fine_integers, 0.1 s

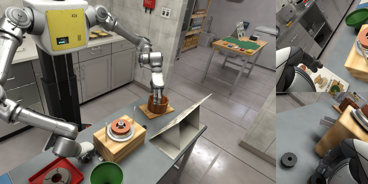R 560 -205 30, 0 0 -100, -9 100 0, 30, tips 15 27 134, 26 74 135, 7 72 136, -11 44 71. L 618 238 264, 0 0 -100, -82 57 0, 104, tips 9 10 133, 26 -113 135, 7 -113 135, -11 -43 72. Base. Camera 1096 -489 865, -53 64 -56, 72 68 10
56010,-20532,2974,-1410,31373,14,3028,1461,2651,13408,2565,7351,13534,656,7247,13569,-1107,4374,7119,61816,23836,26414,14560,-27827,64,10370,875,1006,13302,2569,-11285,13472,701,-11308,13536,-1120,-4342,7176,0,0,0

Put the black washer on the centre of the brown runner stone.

56011,-20542,2965,-1410,31372,29,1495,1511,3050,13309,2509,7243,13524,655,7049,13547,-1107,4386,7129,61814,23814,26418,14561,-27829,55,10370,833,1078,13300,2553,-11321,13476,704,-11298,13541,-1122,-4340,7167,-11,2,-1
